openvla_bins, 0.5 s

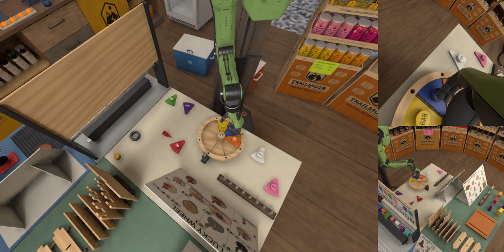R 194 -3 851, -34 37 86, 75 66 2, 53, tips 15 13 125, 23 80 125, 6 81 125, -10 40 66. Base. Camera 849, -6 -46 -89

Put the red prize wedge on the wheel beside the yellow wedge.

79 109 138 128 109 142 146 128 128 128 129 130 128 128 128 128 128 128 128 128 128 128
